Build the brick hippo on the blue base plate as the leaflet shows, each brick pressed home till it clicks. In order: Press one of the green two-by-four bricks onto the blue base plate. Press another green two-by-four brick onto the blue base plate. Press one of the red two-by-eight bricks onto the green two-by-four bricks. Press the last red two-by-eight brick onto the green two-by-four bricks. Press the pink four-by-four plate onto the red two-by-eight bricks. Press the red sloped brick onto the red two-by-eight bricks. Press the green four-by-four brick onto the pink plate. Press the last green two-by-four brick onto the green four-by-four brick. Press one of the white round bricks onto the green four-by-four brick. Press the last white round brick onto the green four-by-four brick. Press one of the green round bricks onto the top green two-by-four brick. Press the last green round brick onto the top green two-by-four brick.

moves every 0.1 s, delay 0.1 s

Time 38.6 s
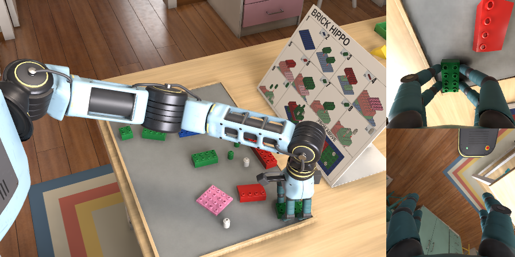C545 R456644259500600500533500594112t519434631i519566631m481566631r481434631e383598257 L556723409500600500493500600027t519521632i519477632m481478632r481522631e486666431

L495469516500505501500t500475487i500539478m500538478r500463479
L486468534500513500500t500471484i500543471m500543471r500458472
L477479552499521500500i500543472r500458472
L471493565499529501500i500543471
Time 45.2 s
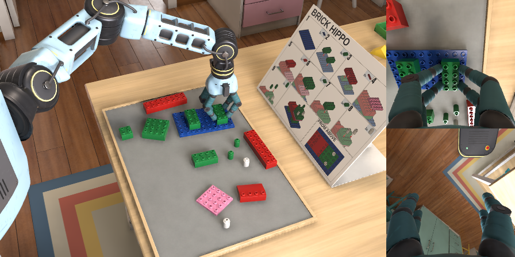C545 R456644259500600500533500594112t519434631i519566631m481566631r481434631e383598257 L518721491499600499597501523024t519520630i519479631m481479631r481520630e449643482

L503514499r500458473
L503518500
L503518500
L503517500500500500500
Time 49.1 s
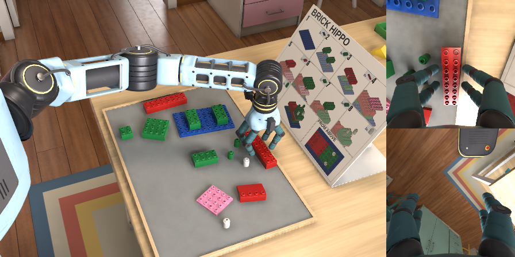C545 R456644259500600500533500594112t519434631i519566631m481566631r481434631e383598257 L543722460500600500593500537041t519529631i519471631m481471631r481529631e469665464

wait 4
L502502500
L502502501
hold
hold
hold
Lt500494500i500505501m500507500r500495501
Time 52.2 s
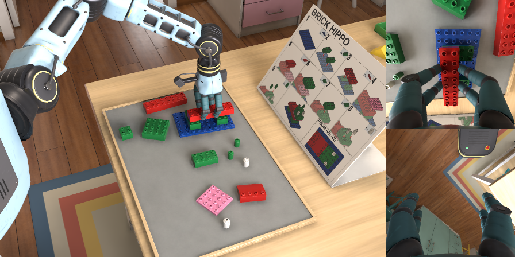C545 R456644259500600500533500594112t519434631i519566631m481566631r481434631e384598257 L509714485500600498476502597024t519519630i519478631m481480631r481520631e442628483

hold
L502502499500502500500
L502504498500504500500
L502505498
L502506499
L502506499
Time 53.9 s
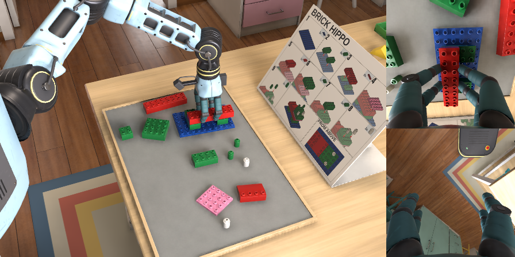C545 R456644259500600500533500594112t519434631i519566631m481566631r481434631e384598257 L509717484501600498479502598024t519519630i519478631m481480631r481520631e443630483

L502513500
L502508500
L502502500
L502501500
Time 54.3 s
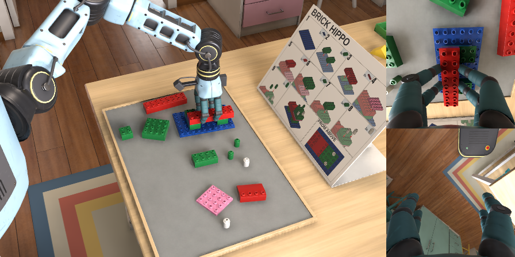C545 R456644259500600500533500594112t519434631i519566631m481566631r481434631e384598257 L509717484501600498479502598024t519519630i519479631m481480631r481520631e444630483

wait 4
Lt500477489i500537480m500536480r500465481
L502501499t500492497i500514495m500514495r500487495
L502500499t500501500i500499500m500499500r500501500
L502497499t500503500i500497500m500497500r500503500
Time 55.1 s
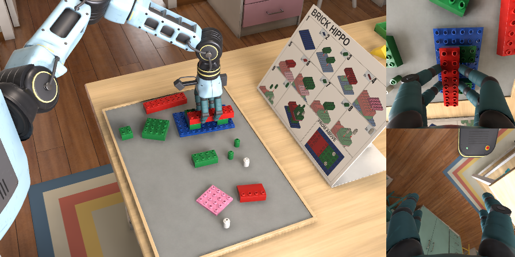C545 R456644259500600500533500594112t519434631i519566631m481566631r481434631e383598257 L510717485500600498479502598026t519520630i519478631m481479631r481521631e443630483

L502484499501500500500t500504500i500495500m500495500r500504500
L502472499502500501500t500508501i500494500m500492500r500507500
L502474499
Li500497500m500496500r500504500
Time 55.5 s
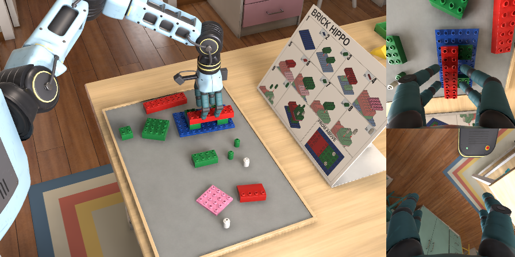C545 R456644259500600500533500594112t519434631i519566631m481566631r481434631e383598257 L510710485500600499479501598038t519526631i519472631m481473631r481527631e442627483

L502497499t500501500i500499500m500499500r500501500
hold
hold
hold
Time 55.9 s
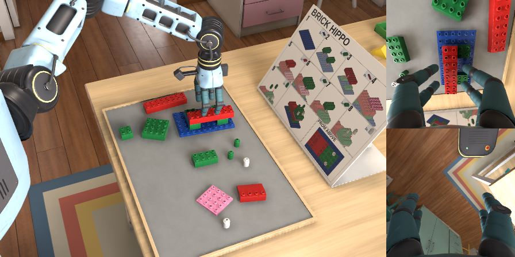C545 R456644259500600500533500594112t519434631i519566631m481566631r481434631e384598257 L509708485499600500479500598041t519529631i519471631m481471631r481529631e442626483

Lt500506501i500495501m500495501r500505501
Lt500518503i500483503m500483503r500517503
Lt500526502i500471501m500471501r500530502
Lt500530499i500469499m500469499r500532499
Lt500521497i500477497m500477497
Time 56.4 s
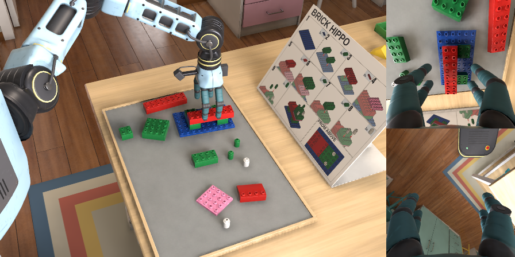C545 R456644259500600500533500594112t519434631i519566631m481566631r481434631e383598257 L509708485500600500479500598081t519550634i519452634m481451634r481549634e442626483

hold
hold
hold
L487502509501498500500t499495500i500505500m500505500r500495500
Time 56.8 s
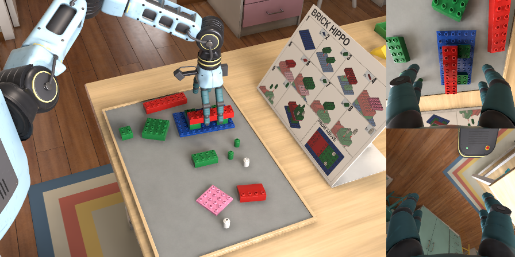C545 R456644259500600500533500594112t519434631i519566631m481566631r481434631e383598257 L509708485500600500479500598111t519565631i519435631m481435631r481565631e442626483

L472504520501496500500t499488500i500512500m500512500r500489500
L457505530500493500500t500488500r500489500
L451506534500491500500t500489499i500511499m500510499r500490499
L448507536500490500500t500489499i500511499m500510499r500490499
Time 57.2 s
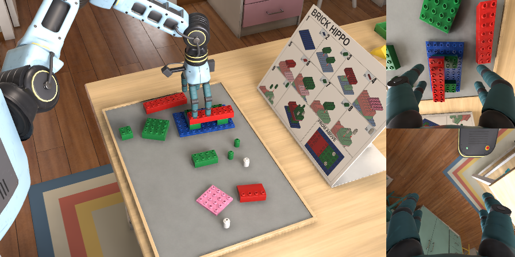C545 R456644259500600500533500594112t519434631i519566631m481566631r481434631e383598257 L499710492500600500474500597092t519554631i519445631m481445632r481555632e437620482

L450510535500490500500t500488493i500511497m500511498r500489498
L458514528500492501500t500486487i500512489m500512491r500488491
L470517520501495501500t500484483i500516484m500514486r500485486e481497500
L484513511501497501500t500487486i500515484m500516483r500484483
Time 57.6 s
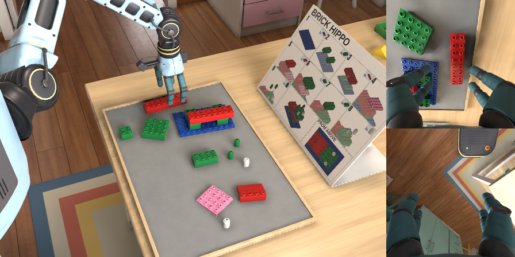C545 R456644259500600500533500594112t519434631i519566631m481566631r481434631e384598257 L482713503500600499463501593062t519537622i519459626m481458627r481542627e428614481

L494507505t500490490i500512487m500513486r500487486
Lt500491495i500509491m500510490r500491490
L501501499t500490498i500508495m500508494r500492494
Lt500497499i500510498m500509497r500491497
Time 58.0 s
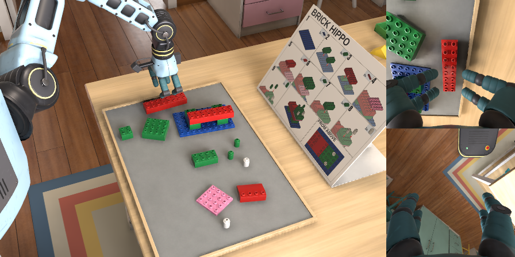C545 R456644259500600500533500594112t519434631i519566631m481566631r481434631e384598257 L479716506500600500462500592033t519523610i519474610m481474611r481526611e426615482

Lt500499499i500500499m500503499r500497499
Lt500494497i500506496m500506496r500494496
Lt500497500i500503500m500504500r500496500
L501500499t500496498i500509496m500508496r500492496
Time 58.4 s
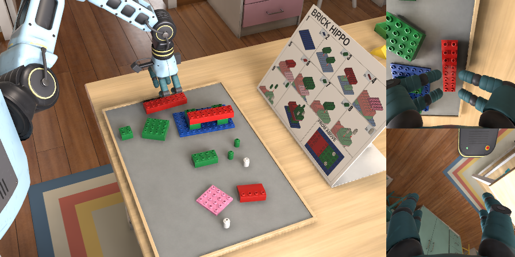C545 R456644259500600500533500594112t519434631i519566631m481566631r481434631e384598257 L479716506500600500462500592021t519517608i519480608m481480608r481520608e426614482

Lt500501501i500502501m500502501r500498501
Lt500496499i500504498m500504498r500496498
Lt500501502i500498502m500498502r500502502
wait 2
L501511498
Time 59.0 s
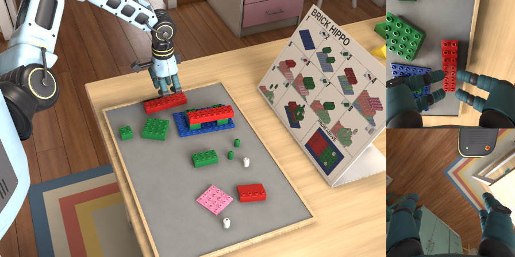C545 R456644259500600500533500594112t519434631i519566631m481566631r481434631e384598257 L479716506500600500462500592016t519517609i519484608m481484608r481516608e426614482

L500520496500501500500
L500525496
L501522498
L501517499
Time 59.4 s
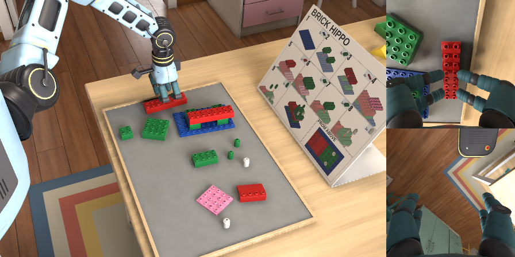C545 R456644259500600500533500594112t519434631i519566631m481566631r481434631e384598257 L479722505500600500462500593017t519517609i519483609m481483609r481517609e428616482

L501513500
hold
L501504499
hold
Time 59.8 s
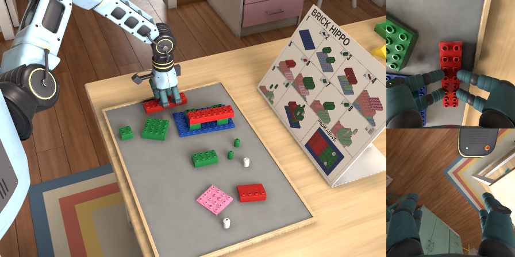C545 R456644259500600500533500594112t519434631i519566631m481566631r481434631e384598257 L479725505500600500462500593017t519517609i519483609m481483609r481517609e430619483

L501502499
hold
Lt500495500i500505500m500505500r500495500
hold
Lt500499500r500501500
Lt500499498i500502498m500501498r500499498
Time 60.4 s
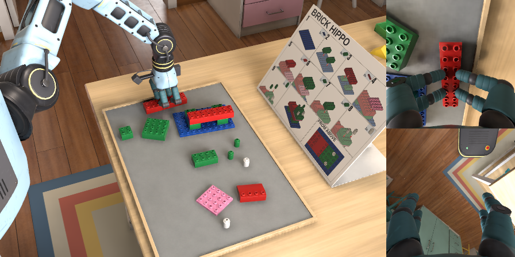C545 R456644259500600500533500594112t519434631i519566631m481566631r481434631e384598257 L479725505500600500462500593014t519515610i519485610m481485610r481515610e430619483

Lt500498498i500504497m500503497r500496497
Li500503497
hold
Lt500497498
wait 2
L501499499
L502493499
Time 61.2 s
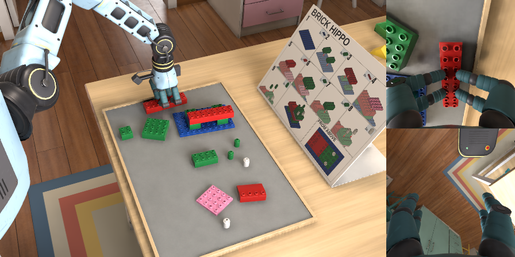C545 R456644259500600500533500594112t519434631i519566631m481566631r481434631e384598257 L479725505500600500462500593014t519515609i519485609m481485608r481516608e430619483

L506481497
L514469494500501500500t500498499i500503498r500497498
L531466487500504500500
L548470481500507500500e507502500
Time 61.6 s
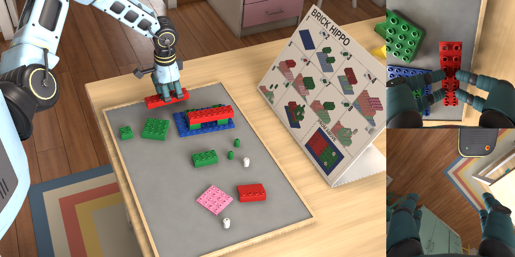C545 R456644259500600500533500594112t519434631i519566631m481566631r481434631e384598257 L483716503500600500464500593013t519515608i519485608m481485609r481515609e429615482

L561478477500509500500i500504498m500504498r500496498e517515504
L565486476499509500500t500498499e523522505
L556497479499507500500
L543505483500505500500m500504497
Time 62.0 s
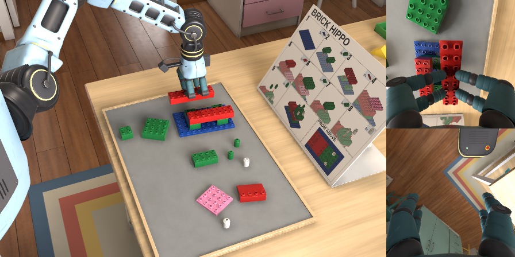C545 R456644259500600500533500594112t519434631i519566631m481566631r481434631e384598257 L501710496500600500472500596012t519514608i519486608m481485609r481515609e435621483

L526507490
L513505495500502499500
L505502498500501499500
hold
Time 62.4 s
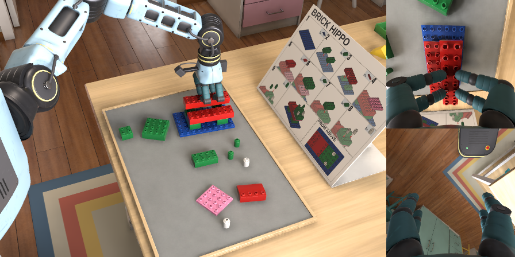C545 R456644259500600500533500594112t519434631i519566631m481566631r481434631e383598257 L510712493500600500476500597012t519514608i519486608m481485609r481515609e442629483

hold
L503503500501500498500
L504506500501500497500
L504510500
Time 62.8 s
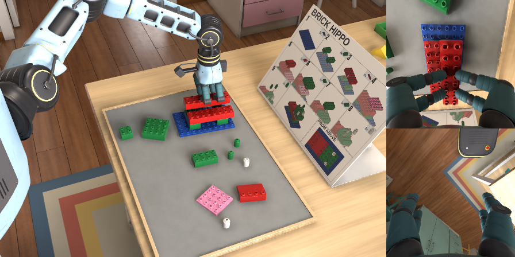C545 R456644259500600500533500594112t519434631i519566631m481566631r481434631e383598257 L510712493501600500476500597012t519514608i519486608m481485608r481515609e442628483

L502513499
L502513498
L502511498
L503509498
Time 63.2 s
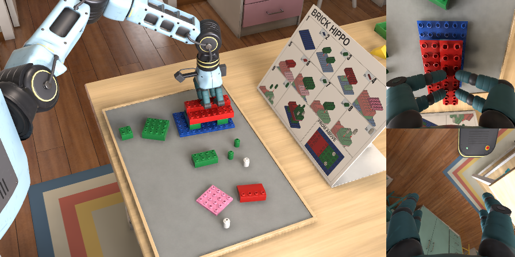C545 R456644259500600500533500594112t519434631i519566631m481566631r481434631e383598257 L510716493503600500476500597012t519514608i519486608m481485608r481515609e442629484

L502507499
L502505499
hold
hold
L502507499500500502500
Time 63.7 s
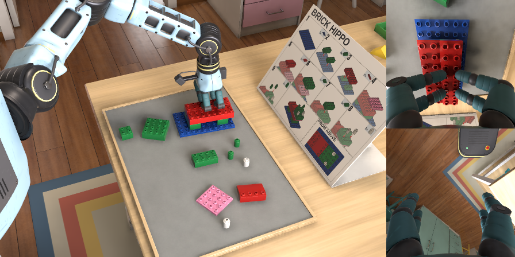C545 R456644259500600500533500594112t519434631i519566631m481566631r481434631e383598257 L510718493503600500476500597012t519514608i519486608m481485608r481515609e443630484

L502512500500500503500r500495497
L502516500
L502518500
L501516500498501501500
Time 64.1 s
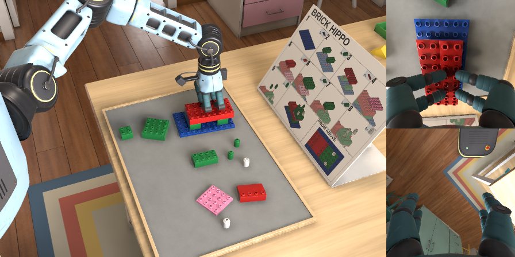C545 R456644259500600500533500594112t519434631i519566631m481566631r481434631e384598257 L511719493501600501476500597012t519514608i519486608m481485608r481515608e444632484

L502516500497501501500
L502515500497500501500
L502513500
L502507500500500501500
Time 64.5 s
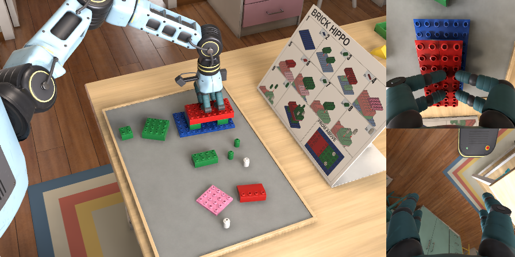C545 R456644258501600500533500594112t519434631i519566631m481566631r481434631e384598257 L510719493502600499476502597012t519514607i519486607m481484606r481515606e444633484

L502501499502501502500
L502500499
hold
hold
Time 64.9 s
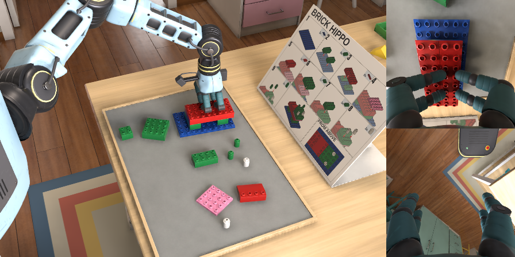C545 R456644259500600500533500594112t519434631i519566631m481566631r481434631e384598257 L511719493501600500476500597012t519514608i519486608m481484607r481515607e444632484

hold
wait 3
L501504500497500500500t500499499i500502499m500502499r500498499
L501505500493500499500t500501500i500500499m500501500r500501500
L502505500490500498500t500502500i500498500m500498500r500502500
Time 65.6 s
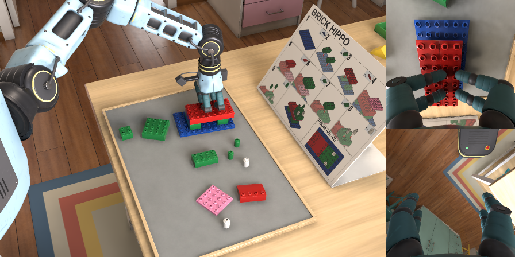C545 R456644259500600500533500594112t519434631i519566631m481566631r481434631e383598257 L510719493501600499476501597012t519514608i519486608m481484608r481515608e444632484

L502503500489500497500
L502499500492500498500
L502493500
L503485499503500501500t500502501m500501500
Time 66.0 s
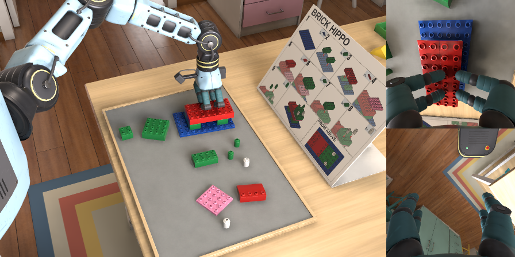C545 R456644259500600500533500594112t519434631i519566631m481566631r481434631e383598257 L510719493503599488476513596014t519515607i519484608m481483608r481516607e443633484

L503479499508500502500t500502501i500499500m500500501r500500501
L502484498508500502500
L502492499i500499501r500501501
hold
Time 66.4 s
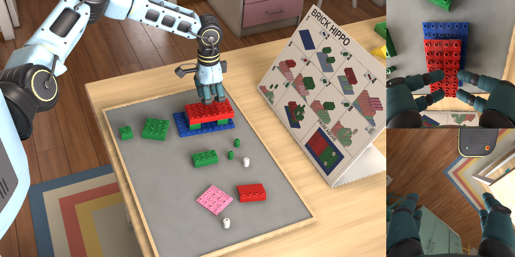C545 R456644259500600500533500594112t519434631i519566631m481566631r481434631e383598257 L510713493502600494476507597017t519517609i519483608m481483608r481517608e442629484

hold
hold
L503502476500507501500t500506501i500494500m500494501r500506501
L504503453501514501500t500508502i500492501m500492502r500508502
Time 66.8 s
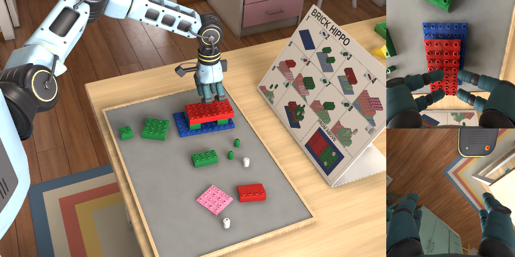C545 R456644259500600500533500594112t519434631i519566631m481566631r481434631e383598257 L511712493502600495476506597018t519517609i519483609m481483608r481518608e442629484

L505504432501522501500t500507501
L505504424501527500500e501502500
L505504420501532500500r500502500
L506504420501534500500
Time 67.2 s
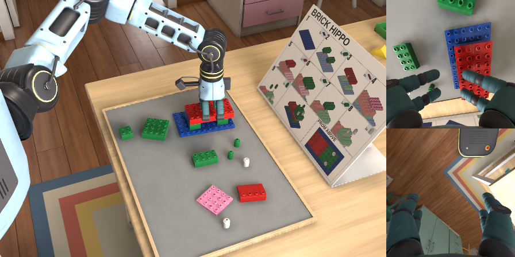C545 R456644259500600500533500594112t519434631i519566631m481566631r481434631e384598257 L511713473500600496498504600033t519525610i519475610m481475610r481525610e444630483

L506504420501535500500i500499500m500499500
L506505419501535500500
L506505419501533500500
L506506422501529499500
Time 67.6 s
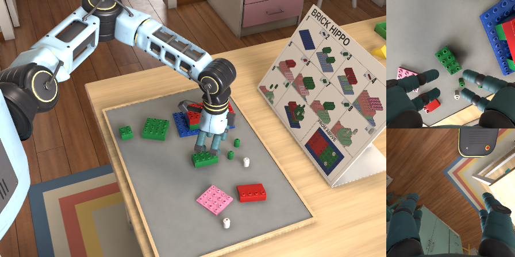C545 R456644259500600500533500594112t519434631i519566631m481566631r481434631e383598257 L512714446499600498539502592035t519526610i519475610m481475610r481526610e450643482

L506511434501522499500
L505516449501515499500
L503514470500508500500
hold
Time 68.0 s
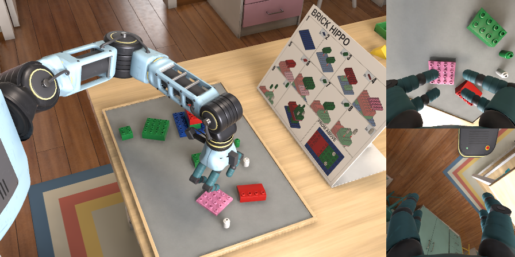C545 R456644259500600500533500594112t519434631i519566631m481566631r481434631e383598257 L513717422500600500565500576035t519526610i519474610m481474610r481526610e460663473

hold
hold
hold
L502502499
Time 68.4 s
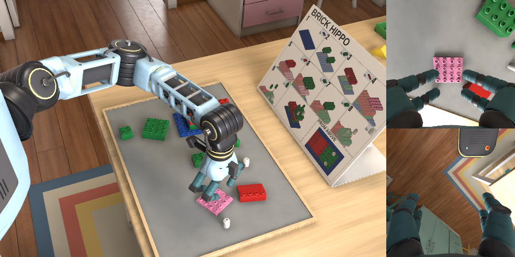C545 R456644259500600500533500594112t519434631i519566631m481566631r481434631e383598257 L513718418500600500567500574035t519526610i519474610m481474610r481526610e462665471

hold
L502507500
L502516501
L502523501
L502524500
